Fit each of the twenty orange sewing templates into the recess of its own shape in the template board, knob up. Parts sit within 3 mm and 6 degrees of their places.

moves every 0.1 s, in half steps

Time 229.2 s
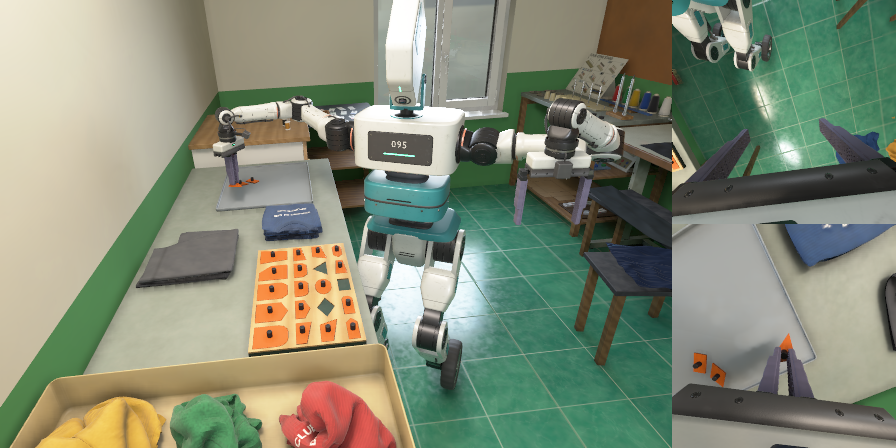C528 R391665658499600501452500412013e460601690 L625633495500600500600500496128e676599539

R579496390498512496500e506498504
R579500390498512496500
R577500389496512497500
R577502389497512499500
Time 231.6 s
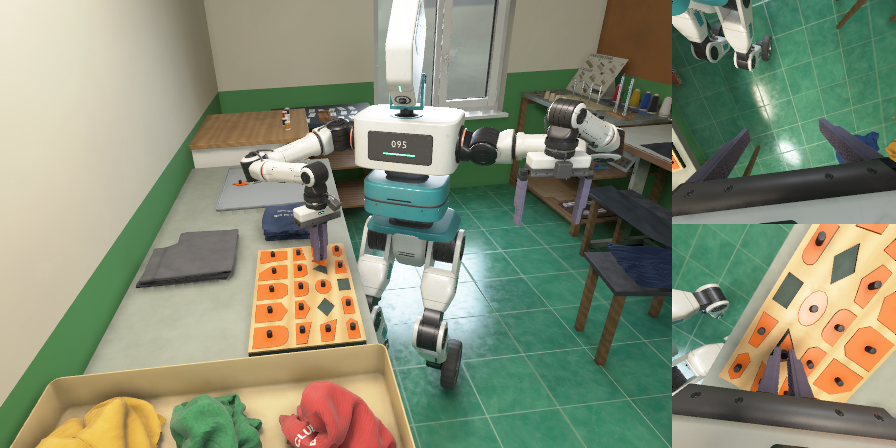C528 R481678531500600500416500446013e430623585 L625633495500600500600500496128e676599539

hold
hold
hold
R498510501
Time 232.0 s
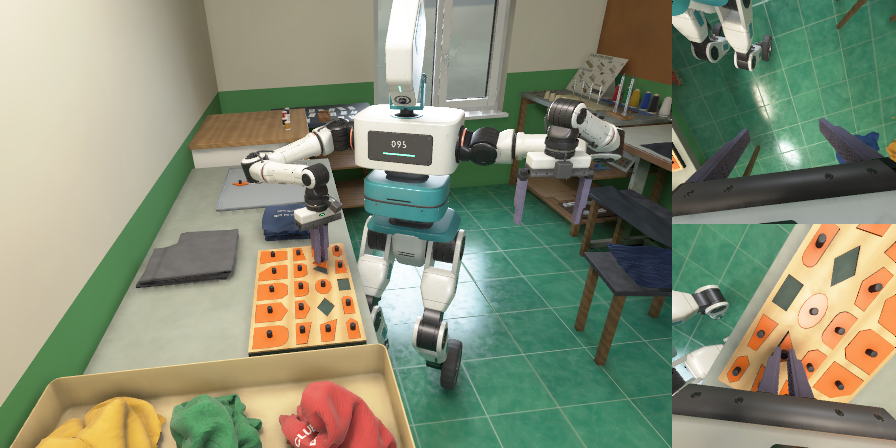C528 R481678531500600500416500446013e430623585 L625633495500600500600500496128e676599539

R499520503
R499524503
R498522501
R500518500
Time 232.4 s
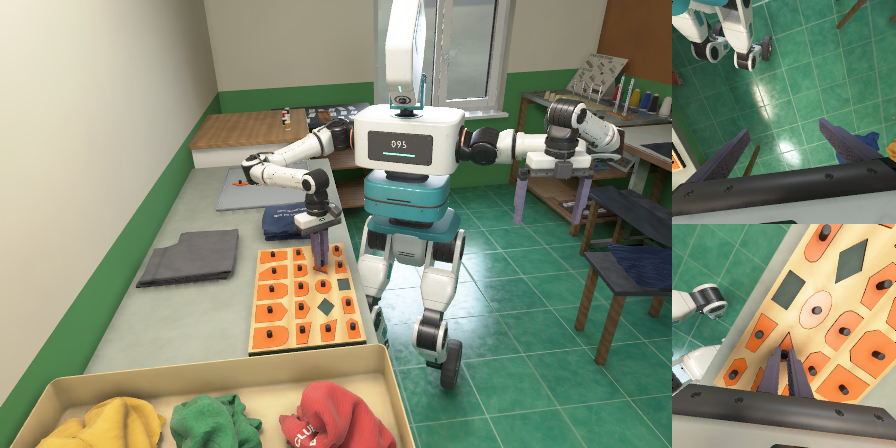C528 R481683531500600500416500446013e430625586 L625633495500600500600500496128e676599539

R500512500
R500506500
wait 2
R500502500500500500514
hold
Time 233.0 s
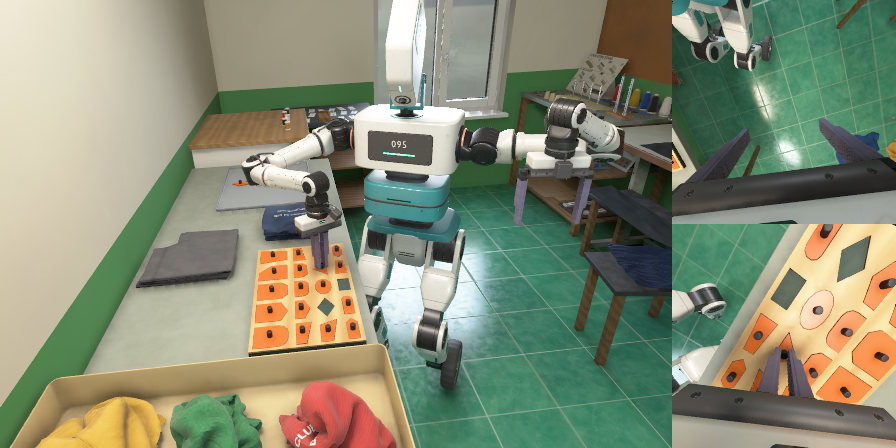C528 R481684531500600500416500446013e430626586 L625633495500600500600500496128e676599539

hold
hold
hold
hold
R500494500
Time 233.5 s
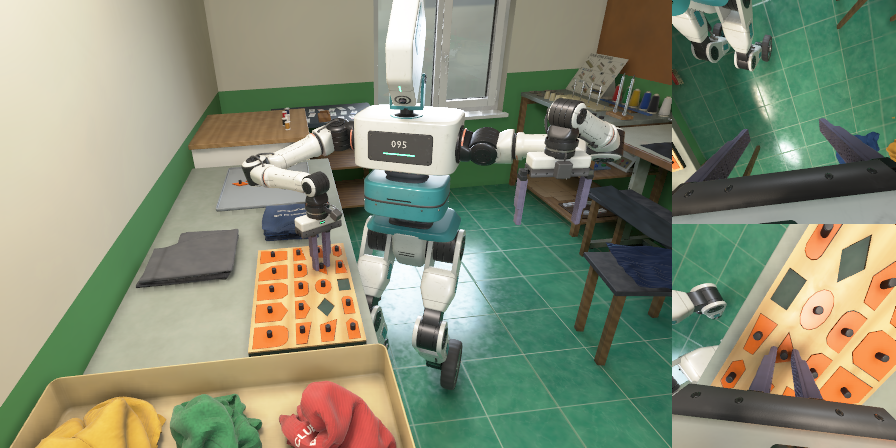C528 R481685531500600500416500446027e430626586 L625633495500600500600500496128e676599539

R498480501
R488464508
R473448518
R451440535500502500500
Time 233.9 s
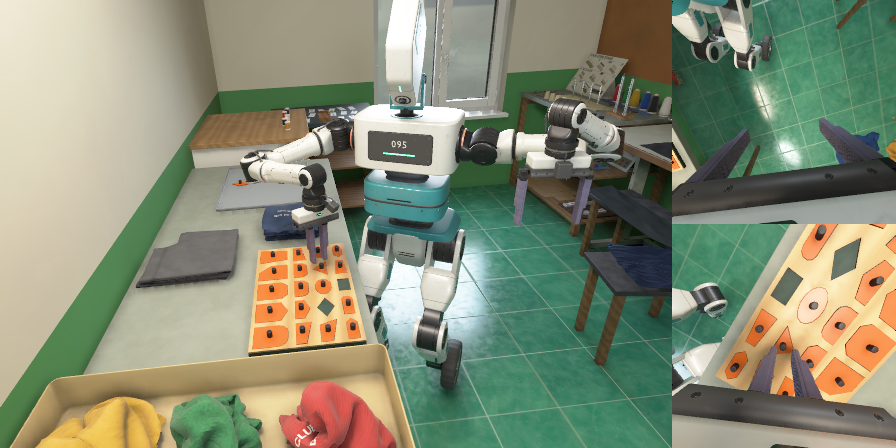C528 R478677533500600500416500446027e429622588 L625633495500600500600500496128e676599539

R427438551
R412452566
R405470574503502501500
R403486579
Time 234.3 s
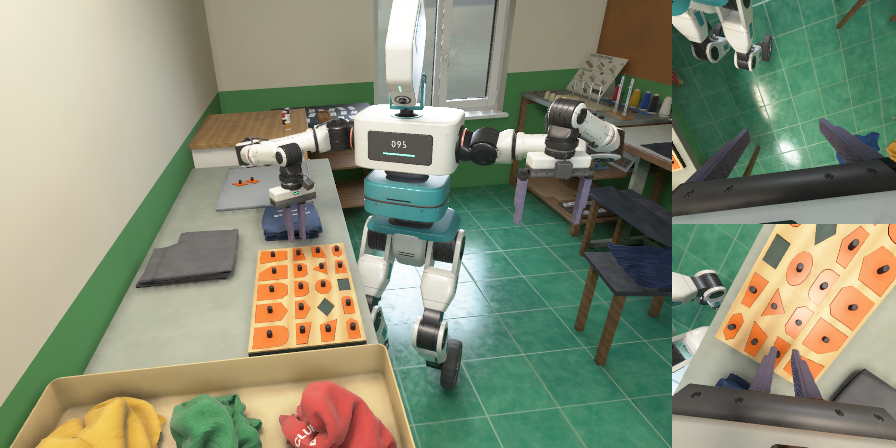C528 R460667546500600499415500447027e421617608 L625633495500600500600500496128e676599539

R403494584
R407498588500502500500
R411500591
R413500594
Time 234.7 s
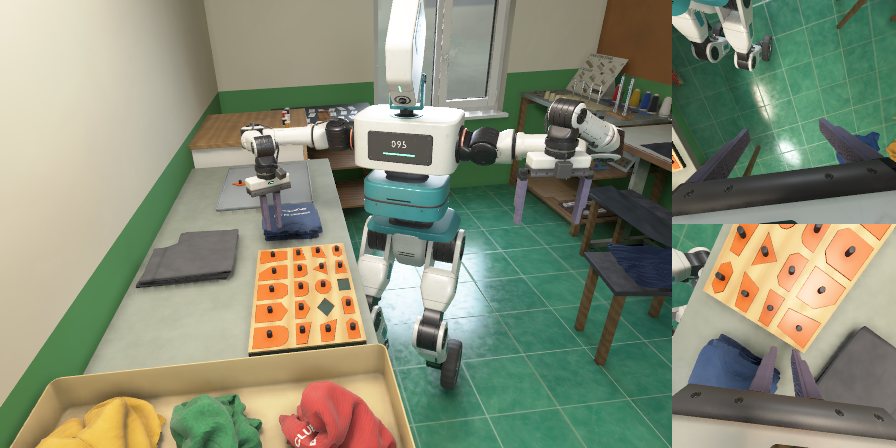C528 R440666565500600499414500448027e421611638 L625633495500600500600500496128e676599539

R415500595503502501500
R419500598
R423500602e550474600
R430500606500502500500
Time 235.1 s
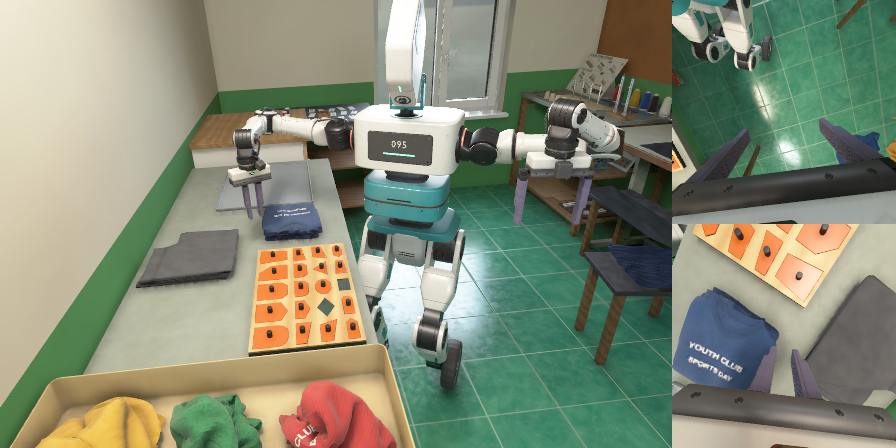C528 R422666587500600500414500449027e430604662 L625633495500600500600500496128e676599539

R432500607
R437500611503502501500
R442500613503502501500
R446500616501502502500e557490552
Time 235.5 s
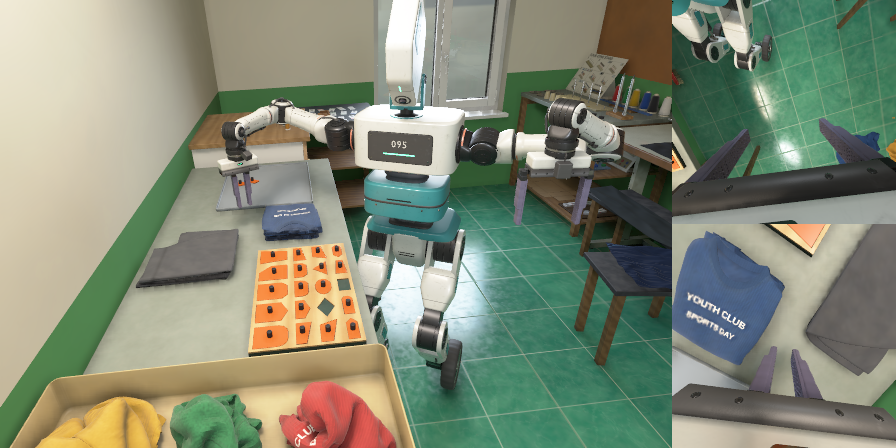C528 R408666611500600500413500451027e443599678 L625633495500600500600500496128e676599539

R451500618501502502500e558496550
R456498620e553496541
R462498621503502501500e547496532
R466500621
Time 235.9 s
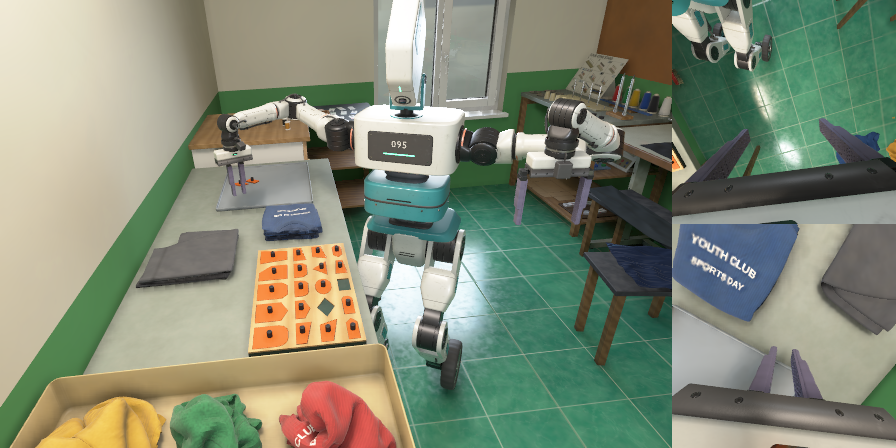C528 R399666637500600500412500452027e455598687 L625633495500600500600500496128e676599539

R470500624
R475500626500502500500
R480500626e533504517
R484500626503502501500e527506514
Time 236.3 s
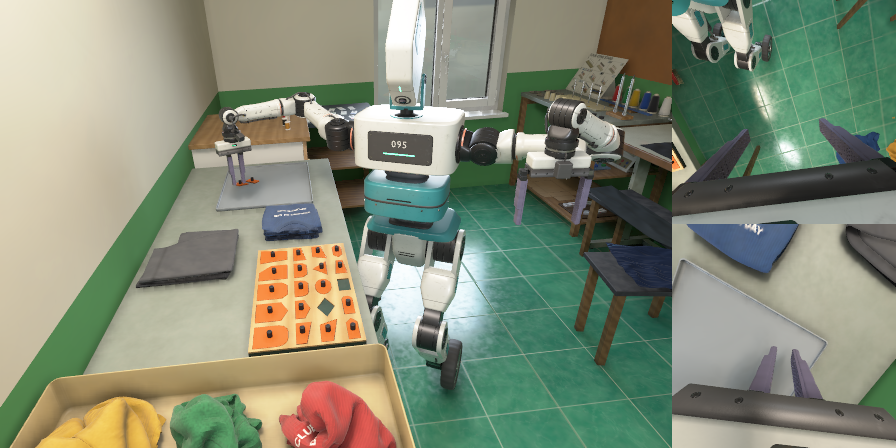C528 R393666665500600499412500453027e464598692 L625633495500600500600500496128e676599539

R489500626503502501500e523504511
R493504626e515508508
R497512626503502501500e510512506
R501524624
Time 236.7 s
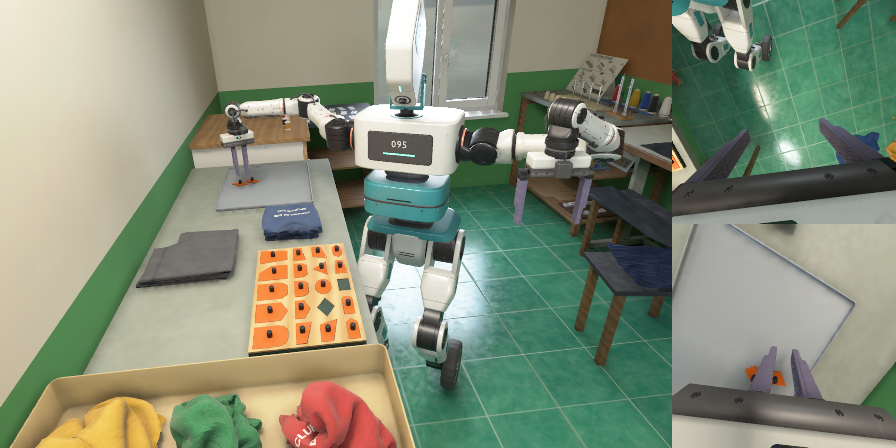C528 R392667692500600500411500454027e467600693 L625633495500600500600500496128e676599539

R505536618501502502500
R506542602
R505544582
R504540558
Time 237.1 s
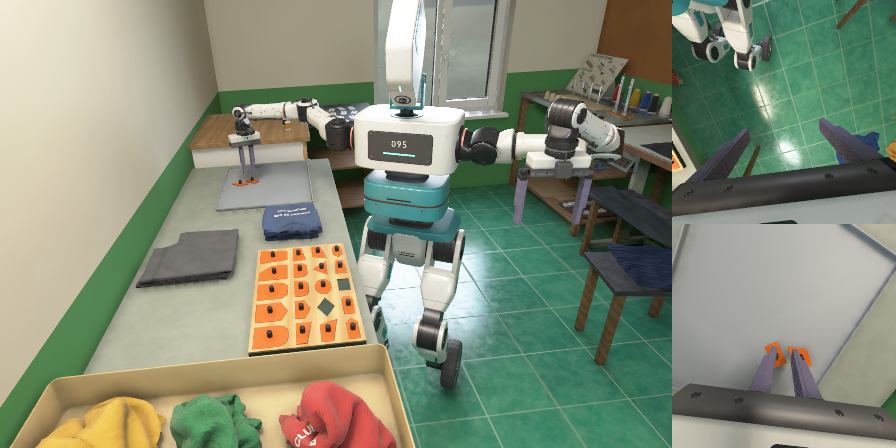C528 R394676715500600499411499455027e465605693 L625633495500600500600500496128e676599539

R501530538
R500518518
R499508507502502499500
hold
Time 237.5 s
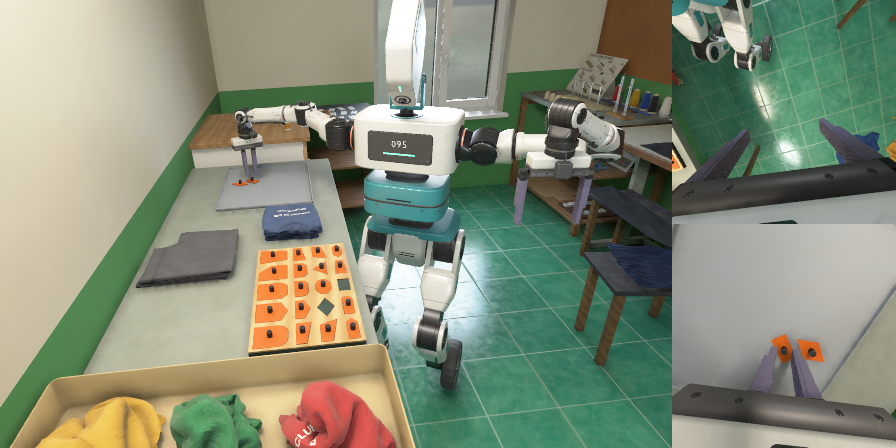C528 R394680720500600500411500455027e464607692 L625633495500600500600500496128e676599539

R499500498
hold
hold
R500508500
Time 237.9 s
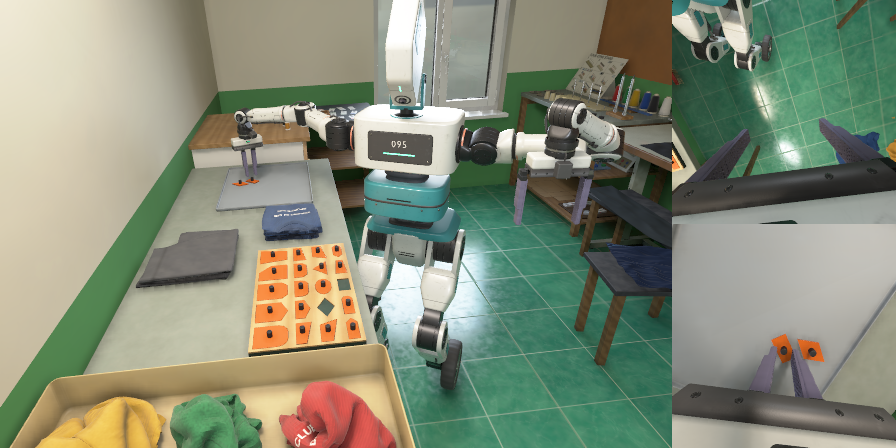C528 R394680720500600500410500456027e463607692 L625633495500600500600500496128e676599539

R500518500
R498522501
R498520501
R500516500
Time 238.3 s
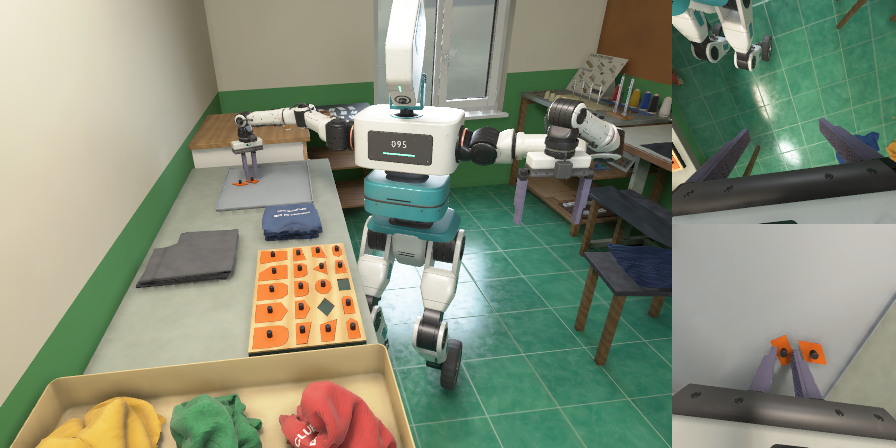C528 R394684720500600500410500456027e463609692 L625633495500600500600500496128e676599539

R500512500500500500480
hold
hold
hold
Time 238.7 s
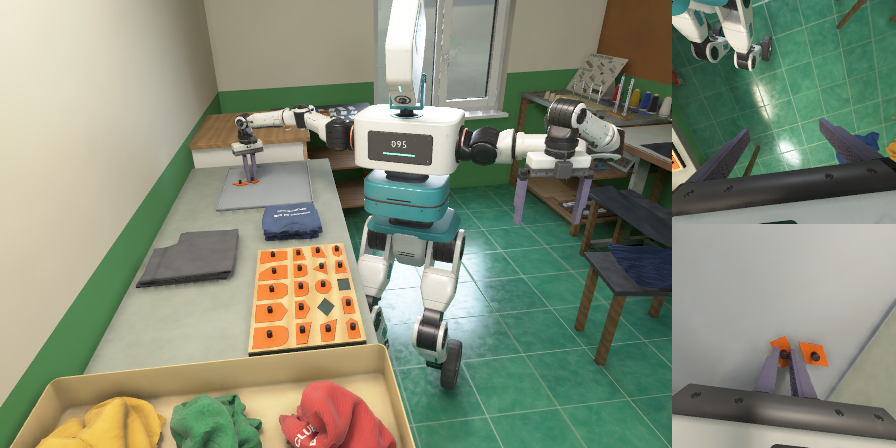C528 R394686720500600500410500456013e463610692 L625633495500600500600500496128e676599539

hold
hold
R500498500
R500488500
R501474497
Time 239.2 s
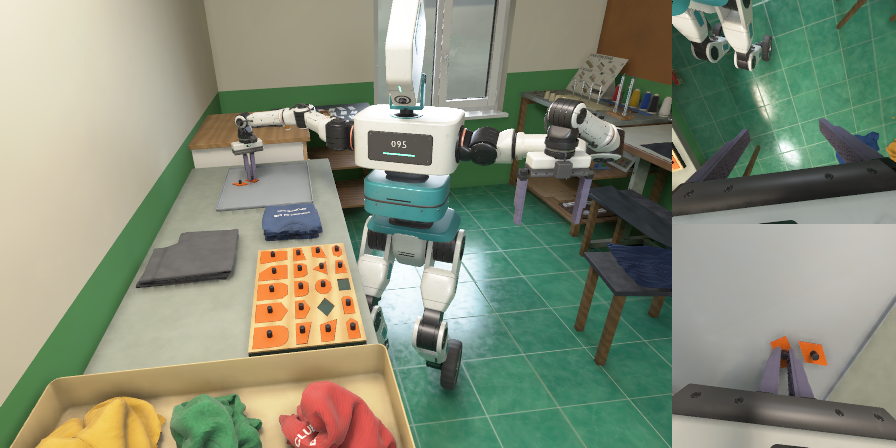C528 R394684720500600500410500456013e463609692 L625633495500600500600500496128e676599539

R499454485e511480504
R498440468500504500500e512474505
R495434440500508500500e521468505
R494436411500510500500
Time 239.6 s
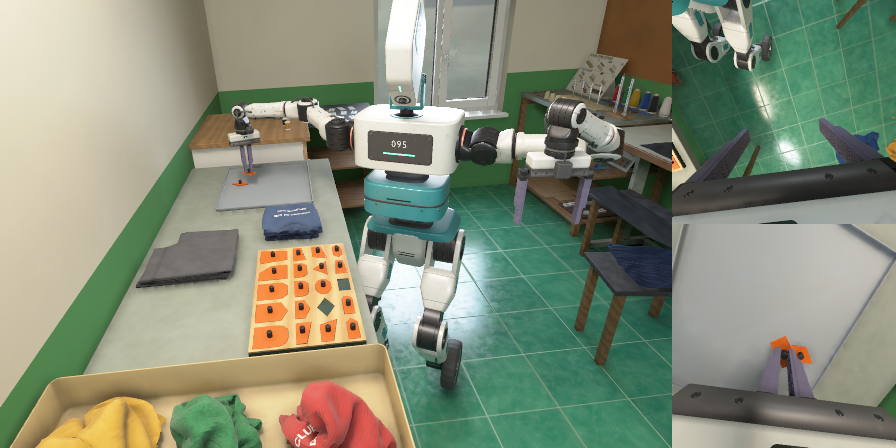C528 R393671711499600501409500459013e466603693 L625633495500600500600500496128e676599539

R495446386499510498500
R496462375497512499500
R500480369497514499500e498486496
R502494368497514499500e488498495
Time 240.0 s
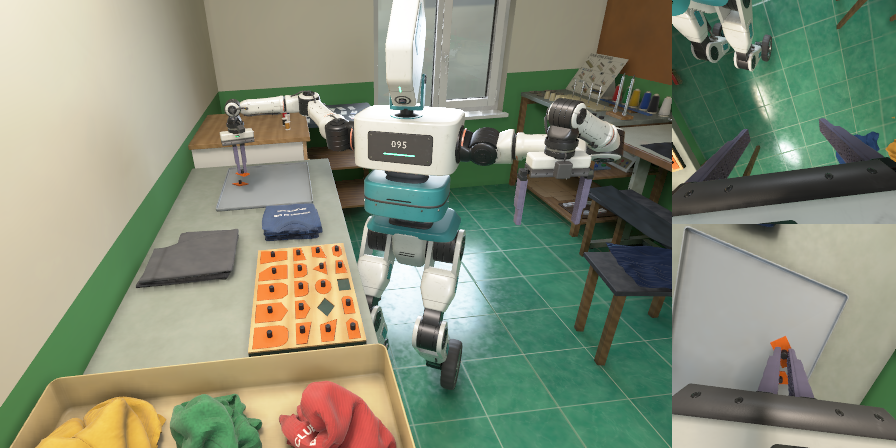C528 R393664684500600501405500468013e467597693 L625633495500600500600500496128e676599539

R506500368497514499500e480500492
R509502369497514499500
R513502369498512501500
R518502369498512501500
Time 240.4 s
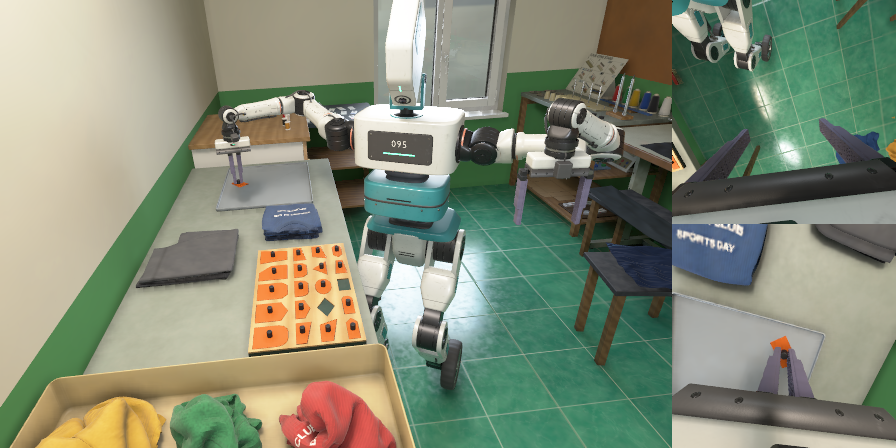C528 R395664655499600501403500477013e462596691 L625633495500600500600500496128e676599539

R523500370497514499500e460502477
R527500373497514499500e453506472
R531500373497514499500e447508466
R536500373499514498500
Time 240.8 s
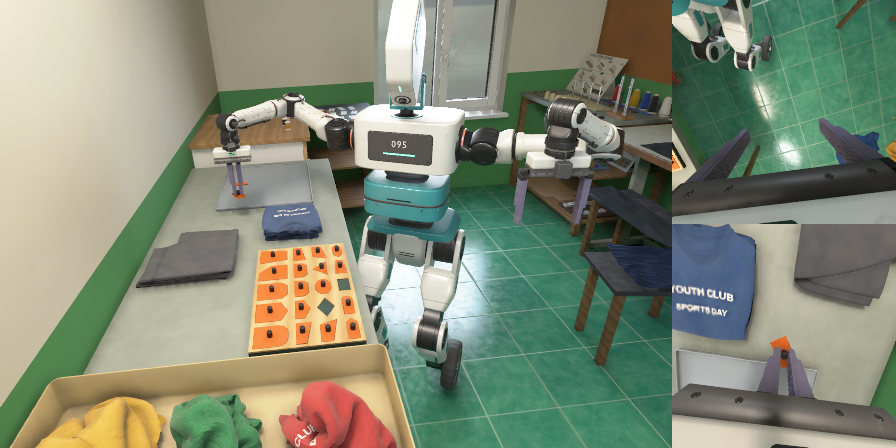C528 R401664627500600501401500488013e452596685 L625633495500600500600500496128e676599539

R541502375499514498500
R545502378498514501500
R551500381498514501500
R553500382497514499500
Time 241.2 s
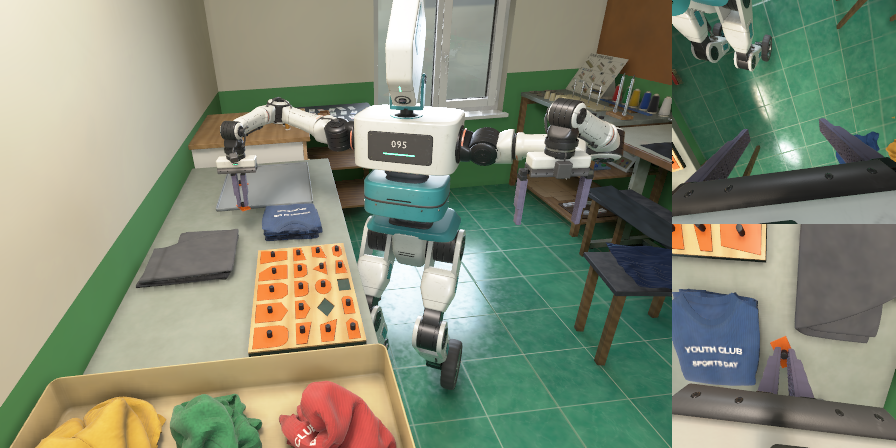C528 R411664601500600501400500498013e439598673 L625633495500600500600500496128e676599539

R559500384497514499500
R562500387500514500500
R568500389500514500500
R571500391499514498500
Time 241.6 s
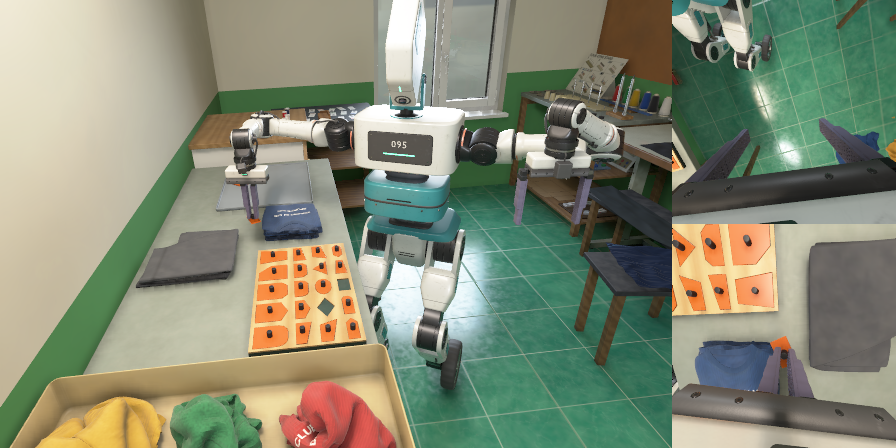C528 R425664576500600501400500508013e426606653 L625633495500600500600500496128e676599539

R576500396499514498500
R578500397498514501500e474536375
R584500399498514501500e486528376
R586500402498512501500e497524372
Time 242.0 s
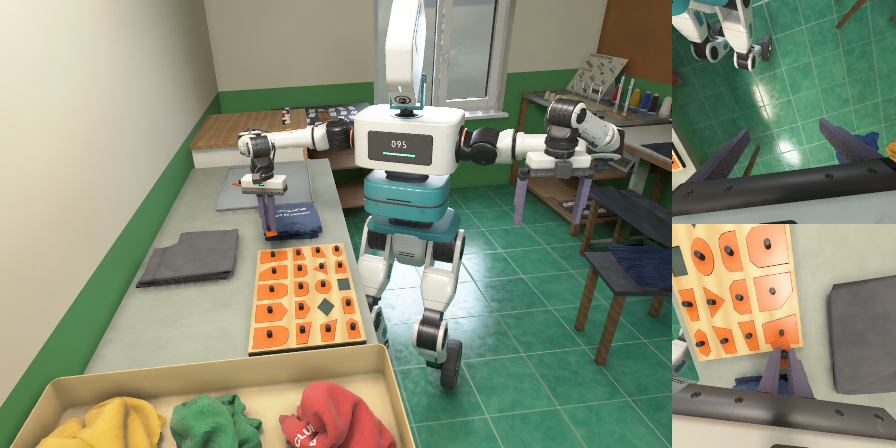C528 R443664554500600501402500519013e420615626 L625633495500600500600500496128e676599539

R590502407499512498500e511524372
R594500409499514498500e520504377
R597500412499514498500e525478387
R598502414498514501500e535474389
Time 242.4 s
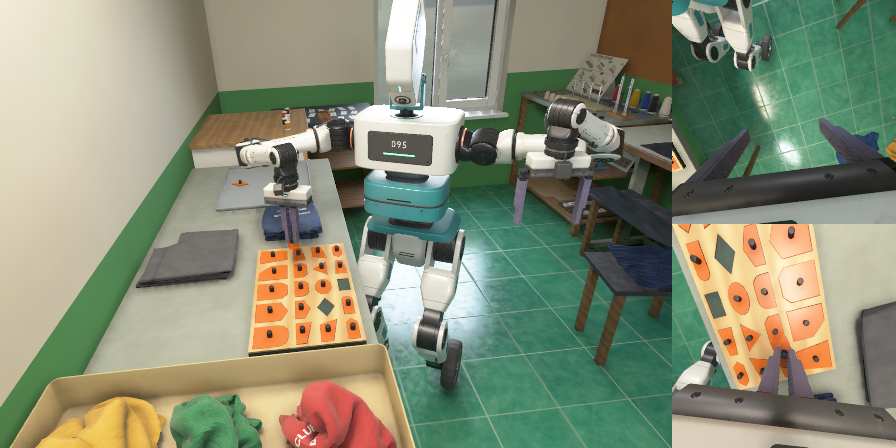C528 R463664534500600501404500528013e423615598 L625633495500600500600500496128e676599539

R602508417498514501500e548492389
R602518423497512499500
R601530428497512499500
R594540433497512499500
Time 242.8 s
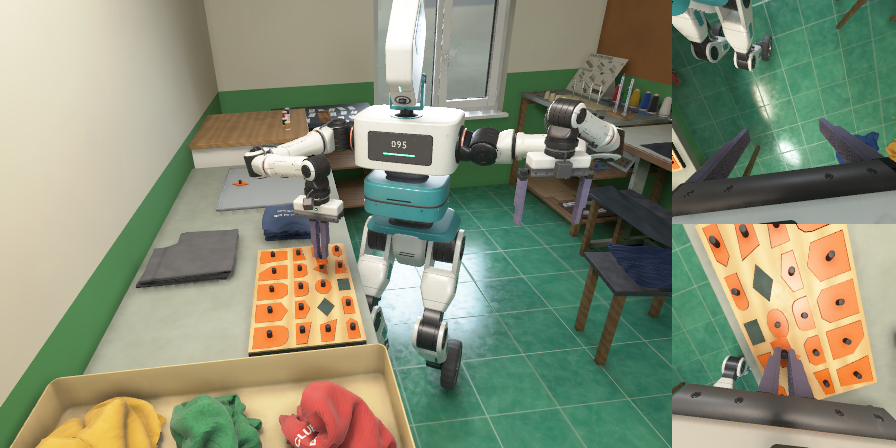C528 R485669518499600501407499538013e436615575 L625633495500600500600500496128e676599539

R578546446497510499500
R563544460499508498500
R541536475499506498500
R523526484
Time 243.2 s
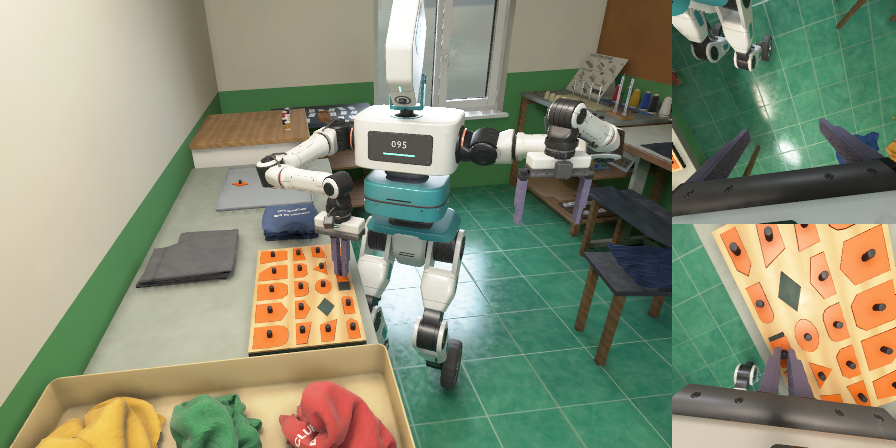C528 R497677510500600501410499543013e446619564 L625633495500600500600500496128e676599539

R510514493
R502506499
hold
hold
hold
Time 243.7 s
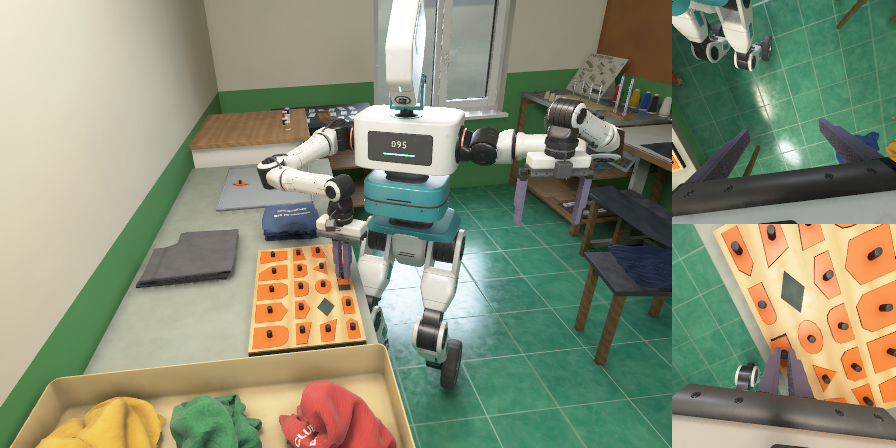C528 R498679509500600500410500543013e447620564 L625633495500600500600500496128e676599539

R500510500
R500520500
R501524502
R501520502
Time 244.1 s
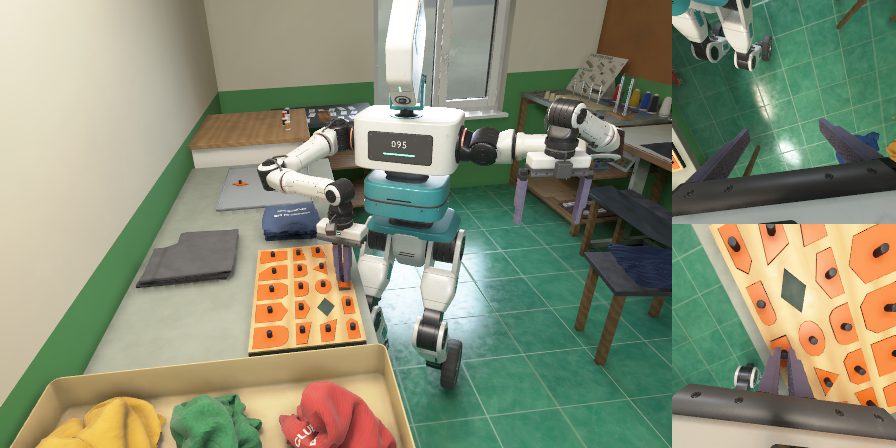C528 R498682509500600500410500543013e447622564 L625633495500600500600500496128e676599539

R500516500
R499512498
hold
hold
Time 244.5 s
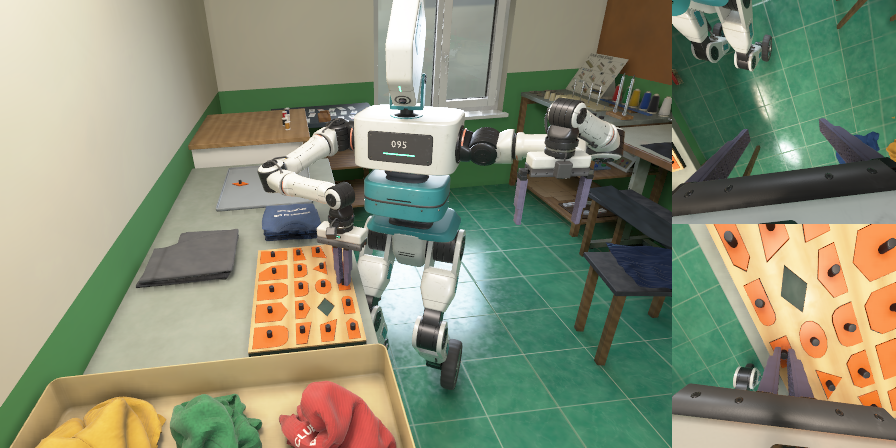C528 R498684509500600500410500543013e447623564 L625633495500600500600500496128e676599539

hold
R500500500
hold
hold
hold
R500500500500500500514
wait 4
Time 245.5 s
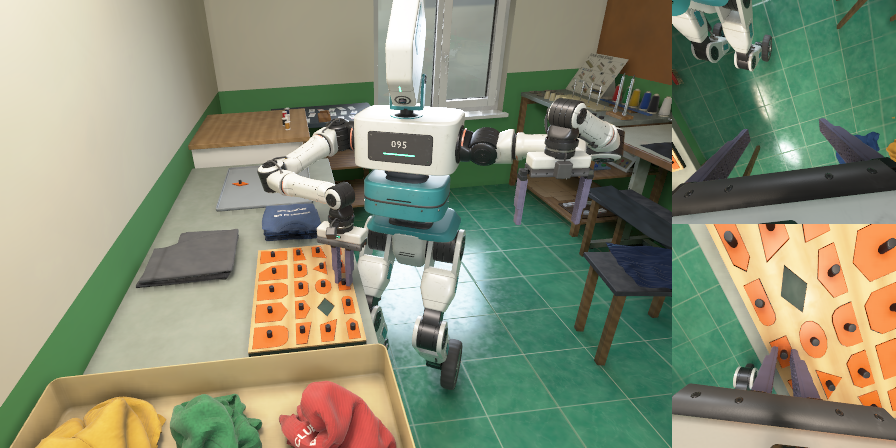C528 R498684509500600500410500543027e447623564 L625633495500600500600500496128e676599539

hold
R500496500
R500486500
R495470507
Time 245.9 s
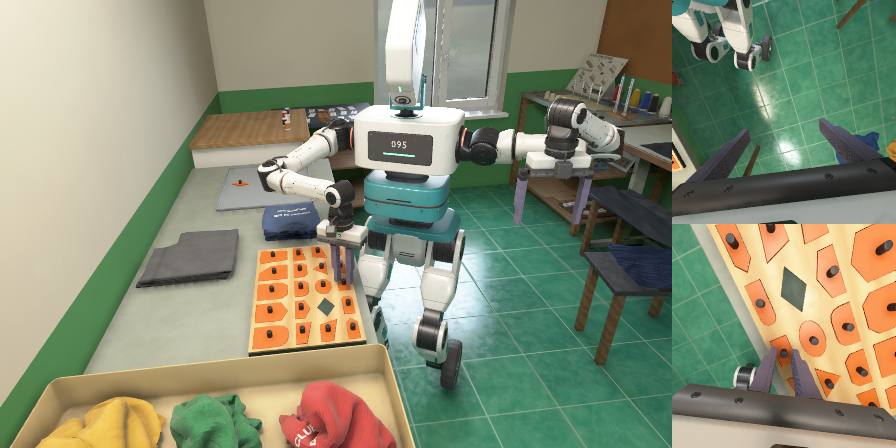C528 R498682510500600500410500543027e447622564 L625633495500600500600500496128e676599539

R482452522
R468442543
R450440567
R438448586e429458577
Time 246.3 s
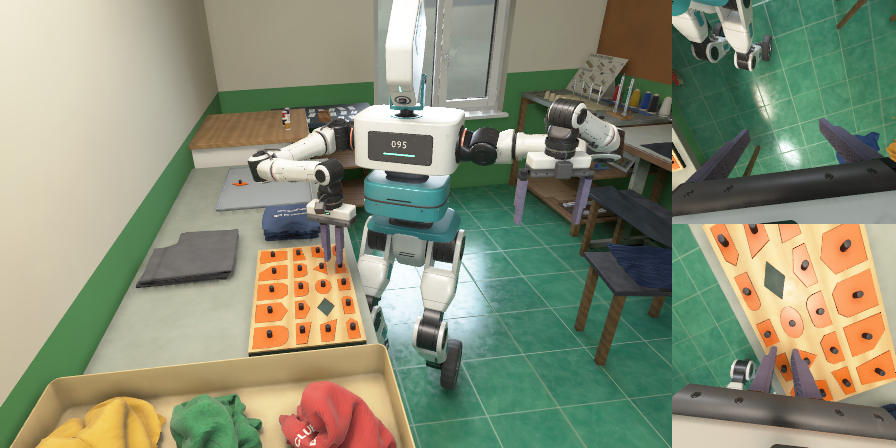C528 R489670521500600499410500543027e439617571 L625633495500600500600500496128e676599539

R430466597e428464593
R426482603e434482606
R425494606
R426498608
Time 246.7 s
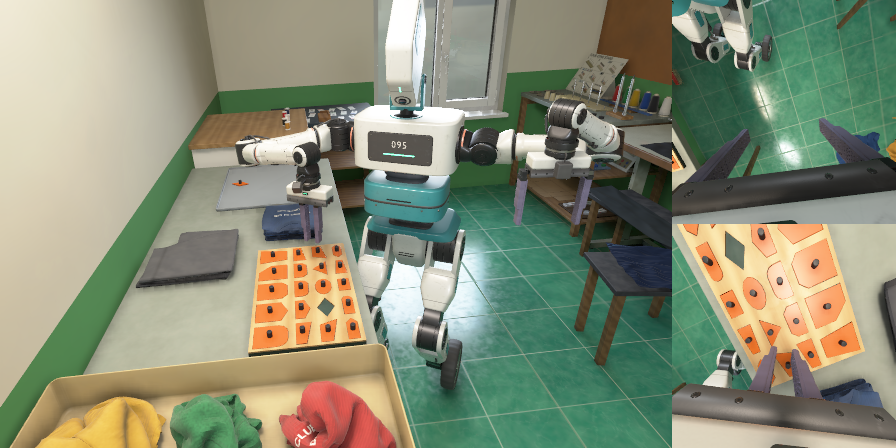C528 R474666543500600499410500543027e425612594 L625633495500600500600500496128e676599539

R429500609
R428502607
R429502609
R429502609
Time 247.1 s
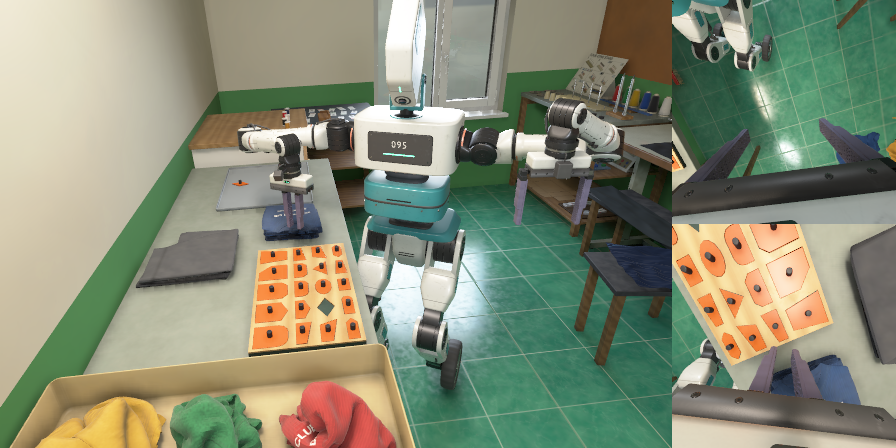C528 R458666566500600499410500543027e419611626 L625633495500600500600500496128e676599539

R431500610
R431500610
R433500609
R434500611
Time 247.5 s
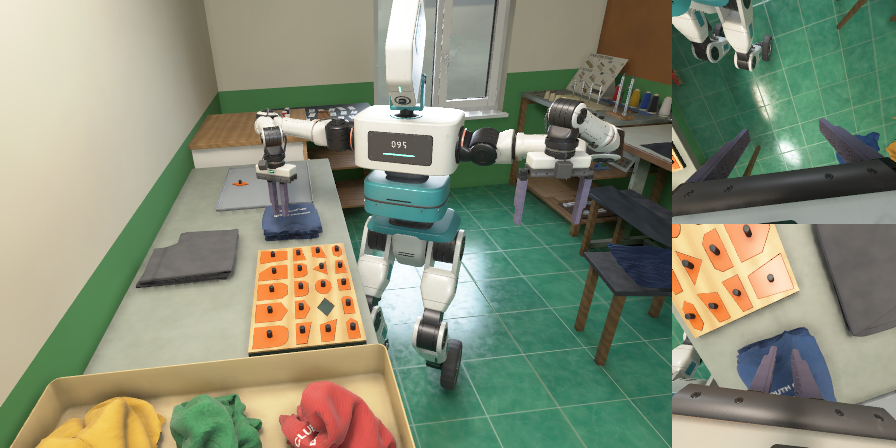C528 R443666590500600500410500543027e429606660 L625633495500600500600500496128e676599539

R434500611
R434500611e596484604
R435500612e596492586
R437500611e590498569
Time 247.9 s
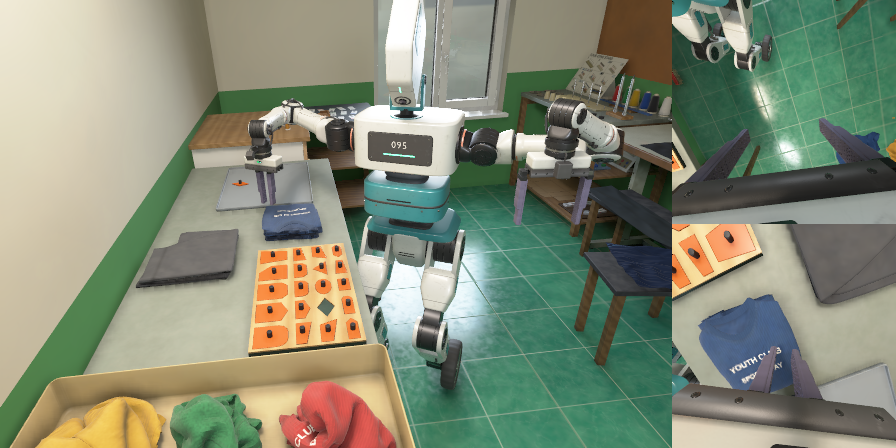C528 R429666614500600500410501543027e450602684 L625633495500600500600500496128e676599539

R437500611e579500552
R439500611e569502540
R439500612e560502531
R439500612e546500520
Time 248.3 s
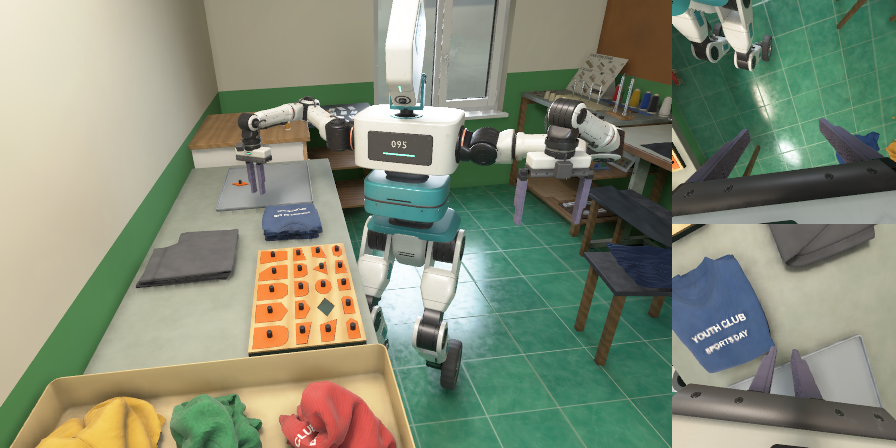C528 R416666639500600499410501543027e466603693 L625633495500600500600500496128e676599539

R440500614e537502515
R440498614e522504509
R440500614
R443500615
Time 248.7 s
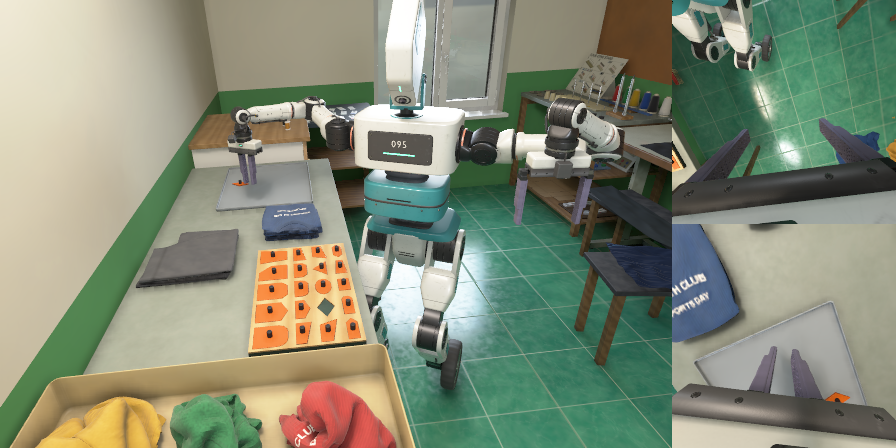C528 R404666664501600499410501543027e472603696 L625633495500600500600500496128e676599539

R443500615
R443502615e479504493
R443510615e472508489
R446522611e463508485
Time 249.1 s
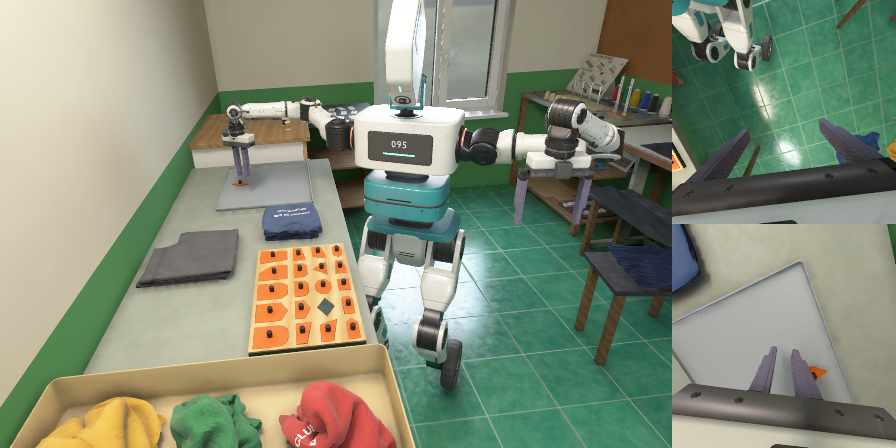C528 R392668689501600499410501543027e468604694 L625633495500600500600500496128e676599539

R448534608e452514479
R452542597
R460544578
R470540557
